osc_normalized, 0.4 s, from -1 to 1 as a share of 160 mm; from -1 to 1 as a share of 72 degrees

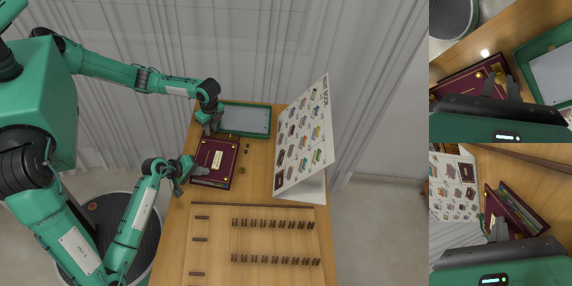R 524 -111 64, 81 12 -57, -56 -8 -82, 0. L 586 68 81, 1 -2 -100, 88 48 0, 25. Base. Camera 436 -737 1014, 12 61 -78, 97 -23 -3

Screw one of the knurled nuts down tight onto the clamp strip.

[0.000, 0.000, 0.000, 0.000, 0.000, 0.000, 1.00, 0.005, 0.005, -0.027, 0.011, -0.013, -0.512, 1.00, 0.000, 0.000, 0.000]
